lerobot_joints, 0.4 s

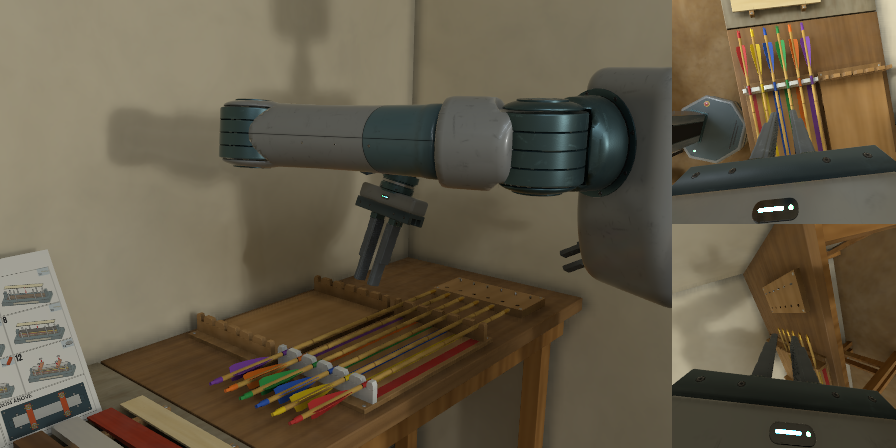R joints -1 8 16 137 44 -84 96, 539 -239 152, 75 43 -50, -63 23 -75, 24. L joints 90 43 -97 123 82 -103 13, 497 272 189, 0 33 -94, 92 38 13, 22. Torso joints 823. Base. Camera -620 803 581, 90 -38 -23, -39 -92 0
{"right_j1.pos": -1.0, "right_j2.pos": 8.4, "right_j3.pos": 16.5, "right_j4.pos": 136.9, "right_j5.pos": 43.9, "right_j6.pos": -84.4, "right_j7.pos": 96.5, "right_grip.pos": 19, "left_j1.pos": 89.7, "left_j2.pos": 43.4, "left_j3.pos": -97.3, "left_j4.pos": 123.2, "left_j5.pos": 82.4, "left_j6.pos": -102.8, "left_j7.pos": 13.4, "left_grip.pos": 18, "t1.pos": 823.5, "forward.pos": 0.0, "left.pos": 0.0, "turn_left.pos": 0.0}

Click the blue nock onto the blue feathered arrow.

{"done": true}
